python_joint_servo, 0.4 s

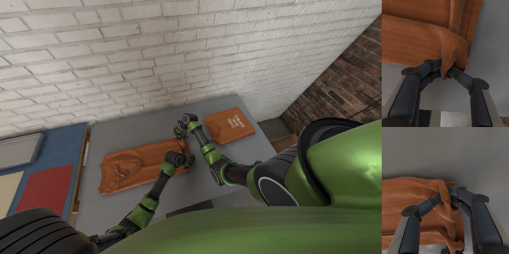R joints -12 12 81 37 -84 102, 532 -63 47, 0 -3 -100, -2 -100 3, 3, tips 0 -9 143, 12 10 145, -12 11 145. L joints -42 -10 105 29 -65 133, 327 -65 47, 0 -3 -100, 12 -99 3, 3, tips 0 9 143, 12 -11 145, -12 -12 145. Torso joints 709. Base. Head -15 58. Camera 100 -18 901, 51 -14 -85, -26 -97 0
right.servo_j([-0.207, 0.206, 1.420, 0.652, -1.471, 1.782])
right.gripper.move(0.003)
right.move_thumb(0.000, -0.009, 0.143)
right.move_index(0.012, 0.010, 0.145)
right.move_middle(-0.012, 0.011, 0.145)
left.servo_j([-0.727, -0.179, 1.840, 0.506, -1.128, 2.323])
left.gripper.move(0.003)
left.move_thumb(0.000, 0.009, 0.143)
left.move_index(0.012, -0.011, 0.145)
left.move_middle(-0.012, -0.012, 0.145)
torso.move(0.709)
base.move(0.000, 0.000, 0.000)
head.move(-0.260, 1.013)

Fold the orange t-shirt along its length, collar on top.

right.servo_j([-0.295, 0.205, 1.565, 0.560, -1.504, 1.944])
right.gripper.move(0.000)
right.move_thumb(0.000, 0.000, 0.139)
right.move_index(0.012, 0.003, 0.143)
right.move_middle(-0.012, 0.003, 0.142)
left.servo_j([-0.658, -0.259, 2.034, 0.530, -1.193, 2.308])
left.gripper.move(0.000)
left.move_thumb(0.000, 0.000, 0.139)
left.move_index(0.012, -0.003, 0.142)
left.move_middle(-0.012, -0.004, 0.143)
